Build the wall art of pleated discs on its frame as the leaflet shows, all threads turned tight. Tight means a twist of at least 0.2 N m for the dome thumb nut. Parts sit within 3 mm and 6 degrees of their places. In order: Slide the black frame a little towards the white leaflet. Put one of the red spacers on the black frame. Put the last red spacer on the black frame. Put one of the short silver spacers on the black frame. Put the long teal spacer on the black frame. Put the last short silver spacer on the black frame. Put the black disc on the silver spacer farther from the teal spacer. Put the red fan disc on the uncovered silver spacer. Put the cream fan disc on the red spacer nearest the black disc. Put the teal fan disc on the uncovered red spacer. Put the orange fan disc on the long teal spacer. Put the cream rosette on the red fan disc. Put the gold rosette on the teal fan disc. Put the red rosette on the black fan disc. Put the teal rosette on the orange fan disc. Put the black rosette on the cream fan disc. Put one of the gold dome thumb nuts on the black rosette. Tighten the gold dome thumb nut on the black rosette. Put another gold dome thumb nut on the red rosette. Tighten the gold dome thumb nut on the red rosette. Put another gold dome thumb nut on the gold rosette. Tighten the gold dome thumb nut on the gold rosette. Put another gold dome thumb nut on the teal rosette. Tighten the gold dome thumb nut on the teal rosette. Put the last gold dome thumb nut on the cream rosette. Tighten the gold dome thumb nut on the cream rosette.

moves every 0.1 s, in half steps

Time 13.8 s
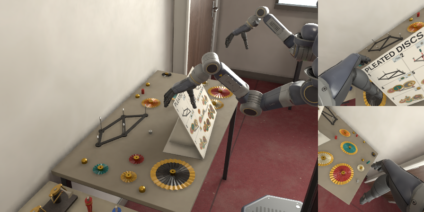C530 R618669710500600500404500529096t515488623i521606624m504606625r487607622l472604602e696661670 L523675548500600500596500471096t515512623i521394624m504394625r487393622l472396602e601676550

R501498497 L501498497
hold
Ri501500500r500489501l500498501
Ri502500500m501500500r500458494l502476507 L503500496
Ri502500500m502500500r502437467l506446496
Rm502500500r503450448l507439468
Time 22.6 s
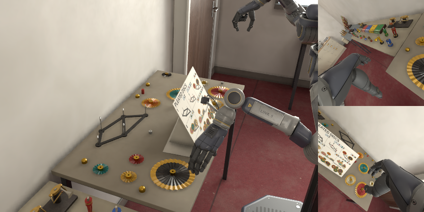C530 R604622642500600501403500523038t515521624i524573625m506574625r490540566l479539559e684613678 L536682465500600500576500565096t515512623i521394624m504394625r487393622l472396602e622652443

R462502400498492501500e422448505
R461502401500492500500
R457504403500492500500r501500500e392464493
R453506405498490501500e375488481
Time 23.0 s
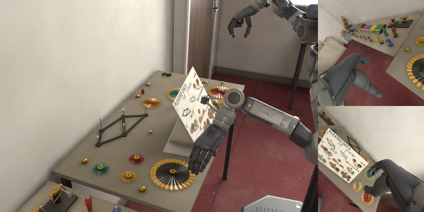C530 R595623620500600501402500517040t515520624i524574625m506575625r490540566l479539559e663602678 L536683465500600500576500565096t515512623i521394624m504394625r487393622l472396602e622652443

R450506407498490501500e373492468
R447506410500490500500e388482461
R445508411500488500500l500500501e405474455
R445510411499488503500
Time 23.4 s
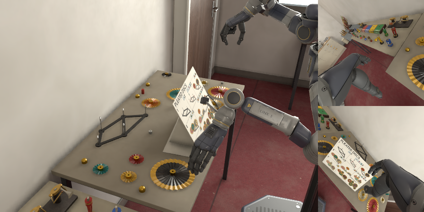C530 R582625600501600501400501509040t515520624i524574625m506575625r490540566l479539560e638598669 L536683465500600500576500565096t515512623i521394624m504394625r487393622l472396602e622652443

R442510413499486503500
R439510416498486501500
R436512420498486501500
R433514422499486503500
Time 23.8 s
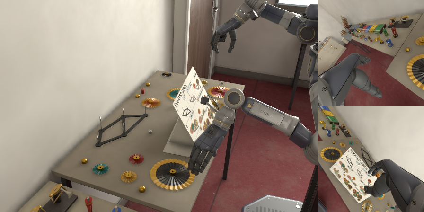C530 R568627581500600500400500499040t515520624i524574625m506575625r490540566l479539560e620597656 L536683465500600500576500565096t515512623i521394624m504394625r487393622l472396602e622652443

R432518424501486502500
R434524428500484500500
R440530436498486501500
R449534449499488503500
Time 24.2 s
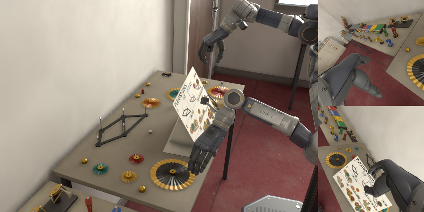C530 R553633565501600501401501488040t515520624i524574625m506575625r490540566l479539560e608600642 L536683464500600500576500565096t515512623i521394624m504394625r487393622l472396602e622652443

R466536468499492503500
R483534484498494501500
R494520496
hold
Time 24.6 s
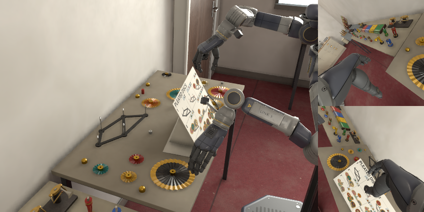C530 R549639562500600500401501484040t515520624i524574625m506575625r490540566l479539560e605604638 L536683465500600500576500565096t515512623i521394624m504394625r487393622l472396602e622652443

hold
hold
L503498501500498500500
hold
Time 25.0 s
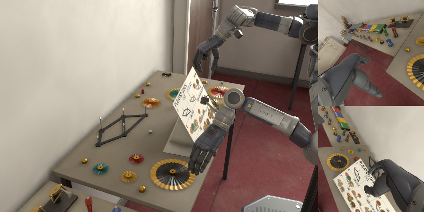C530 R549639562500600500401500484040t515520624i524574625m506575625r490540566l479539560e605605638 L536683465500600500576500565096t515512623i521394624m504394625r487393622l472396602e622652443

R504498505 L503498501500500500500
R506498504e504490503
Re501494502
hold
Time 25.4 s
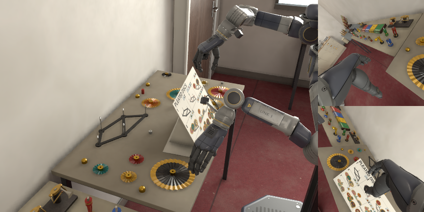C530 R549639562500600500401500484040t515520624i524574625m506575625r490540566l479539560e606604638 L536682464500600500576500565096t515512623i521394624m504394625r487393622l472396602e622652443

hold
hold
B502500500
B506499499
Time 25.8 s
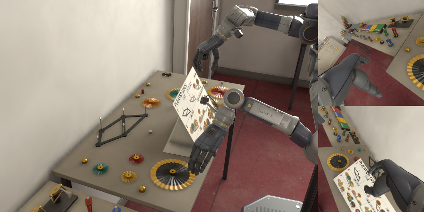C530 R549639562500600500401500484040t515520624i524574625m506575625r490540566l479539560e605604638 L536682465500600500576500565096t515512623i521394624m504394625r487393622l472396602e622652443

B513498497
B521497496
B528496495
B534495494
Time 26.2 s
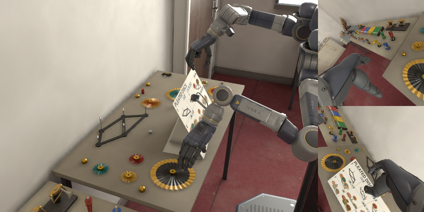C530 R540639568500600500401500486040t515520624i524574625m506575625r490540566l479539560e599604643 L525682471500600500577500564096t515512623i521394624m504394625r487393622l472396602e613652447

B540494492
B544493491
B548493491
B551492491
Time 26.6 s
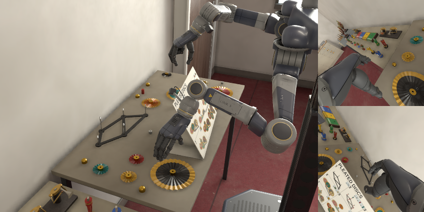C530 R525639579500600500401500488040t515520624i524574625m506575625r490540566l479539560e584604653 L507683482500600500578500562096t515512623i521394624m504394625r487393622l472396602e593652457

B553492490
B554492490
R504498503 B555492490
B555491489
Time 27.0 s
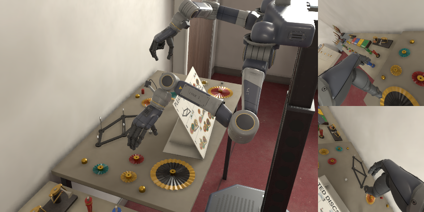C530 R501639596500600500400500491040t515520624i524574625m506575625r490540566l479539560e565604666 L481683500500600500580500560096t515512623i521394624m504394625r487393622l472396602e568652470

B554492489
B552493490
B548493491
B544493492
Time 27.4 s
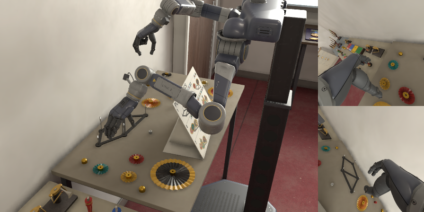C530 R482639612500600500400500495040t515520624i524574625m506575625r490540566l479539560e548604680 L458683516500600500582500557096t515512623i521394624m504394625r487393622l472396602e545652484

B539494493
B533495494
B527496495
B521497496
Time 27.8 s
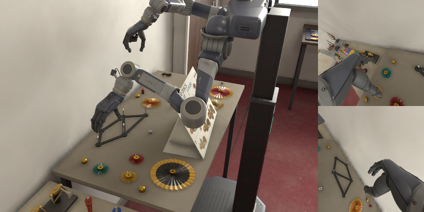C530 R471639621500600500400500496040t515520624i524574625m506575625r490540566l479539560e537603689 L445683526500600500583500556096t515512623i521394624m504394625r487393622l472396602e530652493

B515498497
B507499498
hold
hold
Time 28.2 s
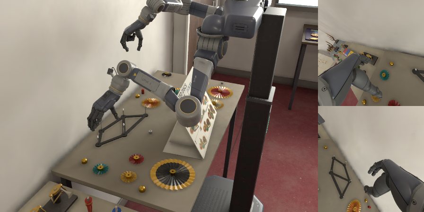C530 R468639623500600500400500497040t515520624i524574625m506575625r490540566l479539560e534603691 L443683528500600500583500555096t515512623i521394624m504394625r487393622l472396602e526652495

hold
hold
hold
R496516498
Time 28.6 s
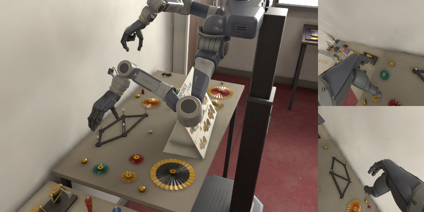C530 R469639623500600500400500497040t515520624i524574625m506575625r490540566l479539560e534604691 L443683527500600500583500555096t515512623i521394624m504394625r487393622l472396602e526652495

R496534491
R495554484500498500500
R491570479
R487582477498498501500e489540483
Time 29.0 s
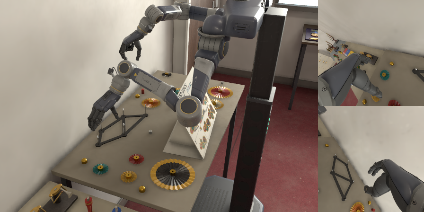C530 R466650619501600500400501496040t515520624i524574625m506575625r490540566l479539560e532610689 L443682527500600500583500555096t515512623i521394624m504394625r487393622l472396602e526652495

R485590474498498501500e487542477
R484594475501498502500e488548474
R485594474501496502500e489546472
R484594472e491544472
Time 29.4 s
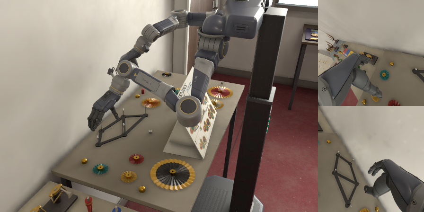C530 R462674613500600500400500493040t515520624i524574625m506575625r490540566l479539560e529620684 L443683528500600500583500555096t515512623i521394624m504394625r487393622l472396602e526652495

R484592472498498501500e491548465
R485594474498498501500e493548464
R484594475e495548460
R484594475501498502500e495544456
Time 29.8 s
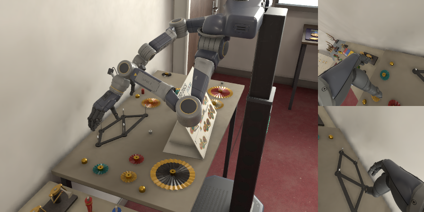C530 R458693607501600500400501492040t515520624i524574625m506575625r490540566l479539560e528630675 L443683527500600500583500555096t515512623i521394624m504394625r487393622l472396602e526652495

R485592474e497542452
R486584475498498501500e497538452
R487574480498498501500
R490558485
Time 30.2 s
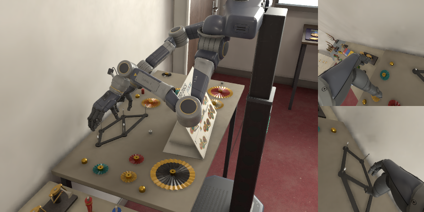C530 R454714601501600500400501490040t515520624i524574625m506575625r490540566l479539560e527638665 L443683527500600500583500555096t515512623i521394624m504394625r487393622l472396602e526652495

R494540487
R498518494499498503500
hold
R502498503500500500500
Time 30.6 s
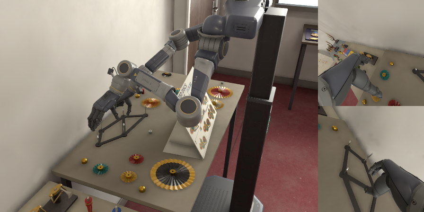C530 R453717600500600500401500489040t515520624i524574625m506575625r490540566l479539560e528641661 L443683527500600500583500555096t515512623i521394624m504394625r487393622l472396602e526652495

hold
R503498501
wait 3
R504498499
hold
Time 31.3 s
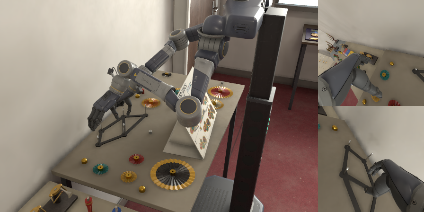C530 R453718600500600500401500490040t515520624i524574625m506575625r490540566l479539560e528641661 L443683527500600500583500555096t515512623i521394624m504394625r487393622l472396602e526652495

hold
R503498501
hold
R501504502
R501516502
R504530502
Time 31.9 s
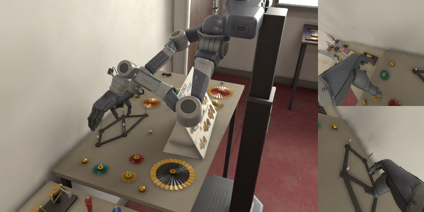C530 R453720600500600500401500490040t515520624i524574625m506575625r490540566l479539560e528642660 L443683528500600500583500555096t515512623i521394624m504394625r487393622l472396602e526652495

R502544503
R502546503
R503536501
R504520502
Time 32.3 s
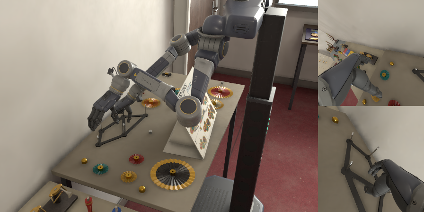C530 R453729600500600500401500490040t515520624i524574625m506575625r490540566l479539560e529647656 L443683527500600500583500555096t515512623i521394624m504394625r487393622l472396602e526652495

R504506502
hold
hold
hold
R502502499501500502500
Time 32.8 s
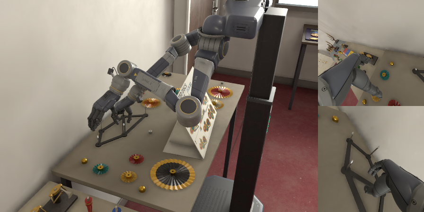C530 R453730600500600500401500490040t515520624i524574625m506575625r490540566l479539560e530647656 L443683528500600500583500555096t515512623i521394624m504394625r487393622l472396602e526652495

R502504499
R503506501
R504504502
R503504501
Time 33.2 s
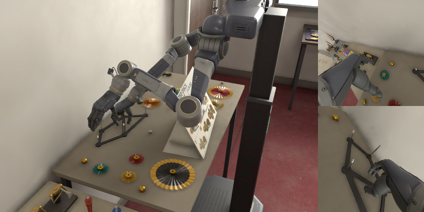C530 R453731600500600500401500490040t515520624i524574625m506575625r490540566l479539560e530648655 L443683527500600500583500555096t515512623i521394624m504394625r487393622l472396602e526652495

R503504501e497496492
R503506501
R503504501
R504504499
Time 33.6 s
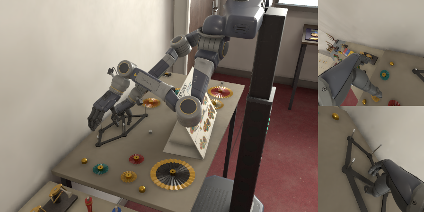C530 R453733600500600500401500490040t515520624i524574625m506575625r490540566l479539560e530648654 L443683527500600500583500555096t515512623i521394624m504394625r487393622l472396602e526652495

R504504502
R504506502
R501506502
R501504502
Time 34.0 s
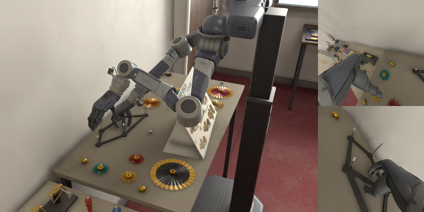C530 R453734600500600500401500490040t515519624i524574625m506575625r490540566l479539560e530648653 L443682528500600500583500555096t515512623i521394624m504394625r487393622l472396602e526652495

R504498502
Rt500501500
R503498501
hold
hold
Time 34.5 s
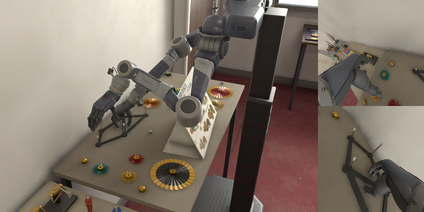C530 R453734600500600500401500490040t515519624i524574625m506575625r490540566l479539560e530648653 L443683528500600500583500555096t515512623i521394624m504394625r487393622l472396602e526652495

hold
Rt500505500i500495500m500496500
hold
R504498502t500505500i500495500m500496500
Rt500504500i500495500m500496500
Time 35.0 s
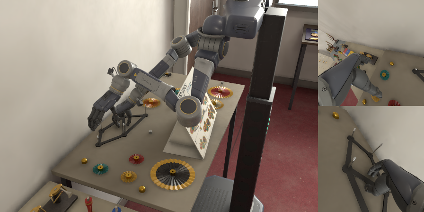C530 R453734600500600500401500490030t515524624i524568625m506570625r490540566l479539560e530648654 L443683527500600500583500555096t515512623i521394624m504394625r487393622l472396602e526652495

Rt500504500i500495500m500496500
Rt500504500i500494500m500496500
Rt500505500i500494500m500496500
Rt500505500i500494500m500496500
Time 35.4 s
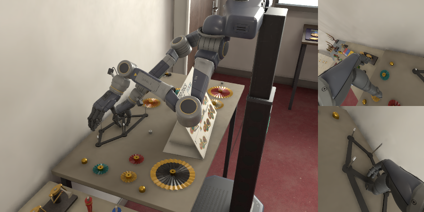C530 R453734600500600500401500490019t515529625i524561626m506565625r490540566l479539560e530648654 L443683527500600500583500555096t515512623i521394624m504394625r487393622l472396602e526652495

Rt500505500i500494500m500496500
Rt500505500i500494500m500496501
Rt500503500i500494500m500496501
Rt500500499i500499499m500495500
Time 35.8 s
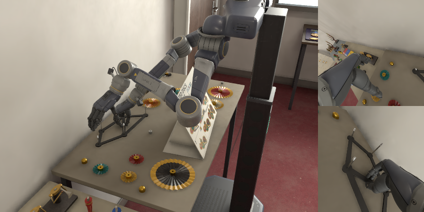C530 R453734600500600500401500490012t515531625i524556626m506560626r490540566l479539560e530648654 L443683527500600500583500555096t515512623i521394624m504394625r487393622l472396602e526652495

Rm500494499
Rm500494499
Rm500495500
Rt500504499i499498499m500499499l500500499
Rt500508498i499497499m500498498r500500498l500500498
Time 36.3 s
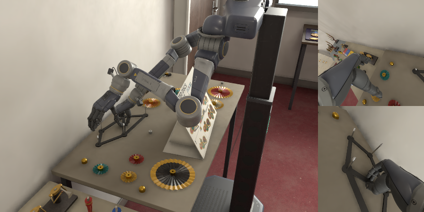C530 R453734600500600500401500490009t515532624i524556625m506556625r490540566l478539559e530648654 L443683527500600500583500555096t515512623i521394624m504394625r487393622l472396602e526652495

Rr500500497l501500497
hold
Rr500501498l501501498
Rt501503499i500498499m500498499r500501498l500501498
Rt501504499m500497499r499500497l500500498
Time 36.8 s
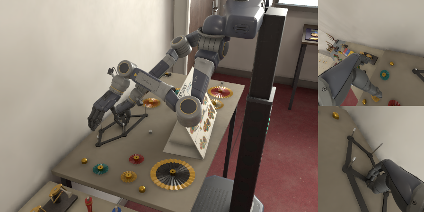C530 R453734600500600500401500490003t515536623i523553624m506555624r491541562l479540556e530648654 L443683527500600500583500555096t515512623i521394624m504394625r487393622l472396602e526652495

Rt501506499i499498500r499500497l500500498
Ri499498500l500500498
Rt501508498m500496498r500501498l500501498
Rt501509497i500497499m500495498r500501498l500501498
Rr500501498l500501498
Rr500501498
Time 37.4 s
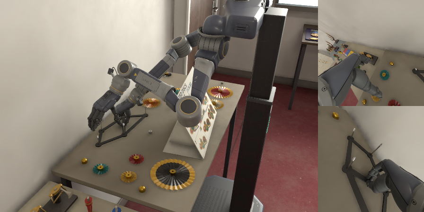C530 R453734600500600500401500490002t515537623i523552624m507555625r490541558l478541553e530648654 L443683528500600500583500555096t515512623i521394624m504394625r487393622l472396602e526652495

R509500499l500501499
R516500495r500501499
R523500492
R530500487
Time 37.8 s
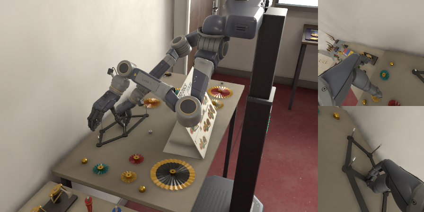C530 R454733600499600501401499490002t516537623i523553624m507555625r490542556l478542551e530648655 L443683528500600500583500555096t515512623i521394624m504394625r487393622l472396602e526652495

R534500487r500501499
R534500487
R528500489
R521502491m499495497
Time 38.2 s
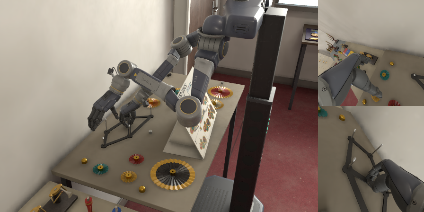C530 R461733597499600500401499490000t516543621i523552624m507554625r490543556l478542551e531650657 L443683527500600500583500555096t515512623i521394624m504394625r487393622l472396602e526652495

R512500497t501502499
hold
hold
Ri499498499
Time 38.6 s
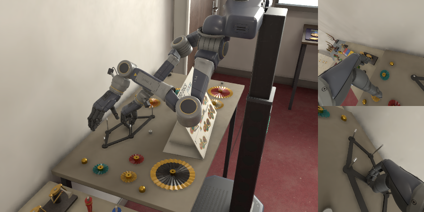C530 R462734596500600500401500490000t515543621i523552624m506554624r490543556l478542551e531650657 L443683527500600500583500555096t515512623i521394624m504394625r487393622l472396602e526652495

hold
Rt500496501i500504500m500503500r500498502l501499502
Rt500487503i501512501m500511501r500499503l500499503
Rt500482504i501515502m500516502r500499506l501497506
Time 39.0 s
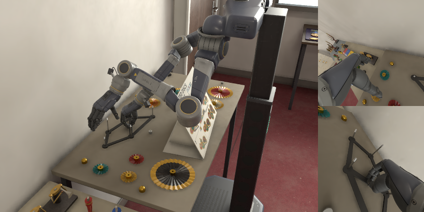C530 R462734596500600500401500490000t515542621i523554624m506555624r490542557l478541552e531650657 L443683527500600500583500555096t515512623i521394624m504394625r487393622l472396602e526652495

Rt499481503i500513501r500499505l501498506
Rt499483502
Rt500495500i500503500r500500502
Rt500501500r500500502l500500501
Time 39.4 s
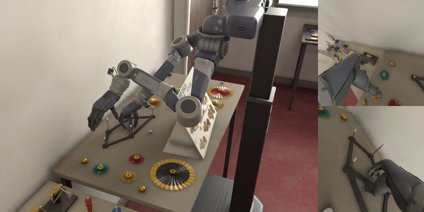C530 R462734596500600500401500490033t515522624i523569625m506569626r490541563l479539559e531650657 L443683527500600500583500555096t515512623i521394624m504394625r487393622l472396602e526652495

Rl500500501
Rr500500502
R501490502
R501476502r500499501
R503460508499498498500r500499501e493480522
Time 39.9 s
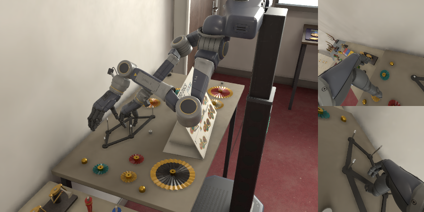C530 R462732596500600500401500490031t515524624i524569625m506569626r490541565l479539560e531649659 L443683527500600500583500555096t515512623i521394624m504394625r487393622l472396602e526652495

R504442521499490498500e492470546
R506432539500482500500e499466568
R516434561500472500500e511464591
R530444578500466500500e526464605
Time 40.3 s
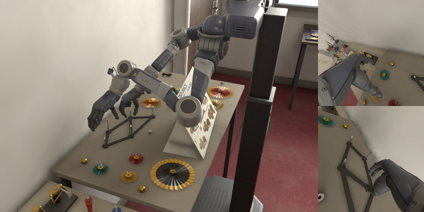C530 R463718604500600500403500477031t515524624i524569625m506569626r490540566l479539560e531642673 L443683527500600500583500555096t515512623i521394624m504394625r487393622l472396602e526652495

R543456587500466500500e537462607
R553466588499466498500e544460600
R559476586499466498500e550458591
R562482584500466500500e556458583
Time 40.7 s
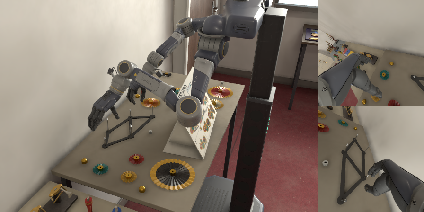C530 R472711621500600500411500455031t515524624i524569625m506569626r490540566l479539560e541633696 L443683528500600500583500555096t515512623i521394624m504394625r487393622l472396602e526652495

R567486580500466500500e557454573
R572490577499466498500
R575496575499466498500
R578500571500464500500
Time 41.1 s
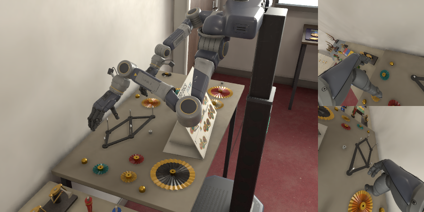C530 R489708641500600500427500432031t515524624i524569625m506569626r490540566l479539560e556625711 L443683527500600500583500555096t515512623i521394624m504394625r487393622l472396602e526652495

R580504564500464500500
R580506553500464500500
R577510541500464500500e573526519
R573512531499464498500e558520512
